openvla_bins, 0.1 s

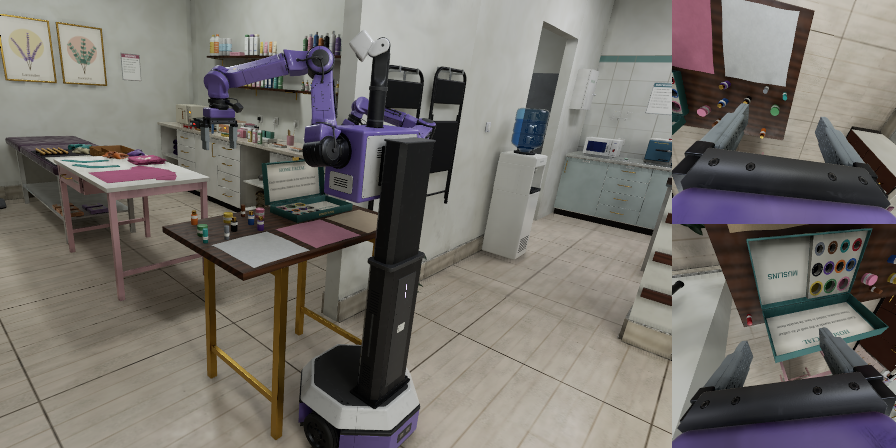R 31 -404 2077, -44 85 29, -56 -1 -83, 94. L -397 -268 1395, -7 95 31, -68 18 -71, 94. Base. Camera 579, 7 -95 -31

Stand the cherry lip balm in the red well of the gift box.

138 130 137 133 134 124 255 128 128 128 128 128 128 255 128 128 128
